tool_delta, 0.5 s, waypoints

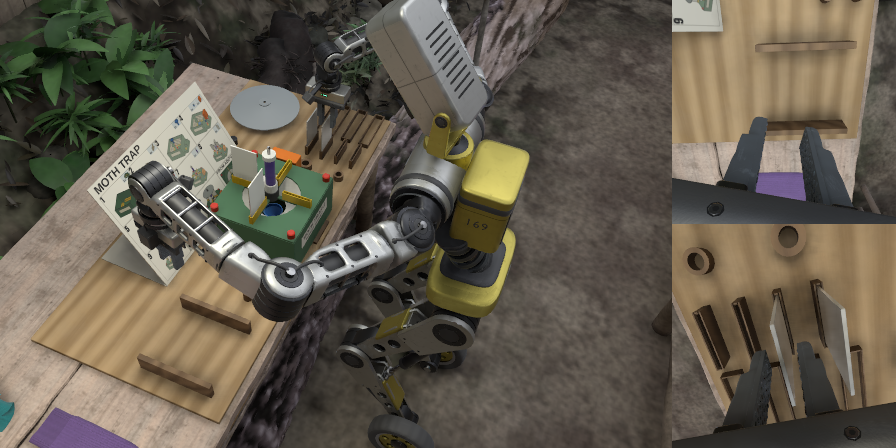R 13 1165 1363, 0 100 0, -92 0 39, 23. L -289 1005 762, 0 100 0, 79 0 -62, 29. Base. Camera 1289, 2 76 65, 100 -3 0

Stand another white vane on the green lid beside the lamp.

R500500501500500500477 L500500500 B500500500
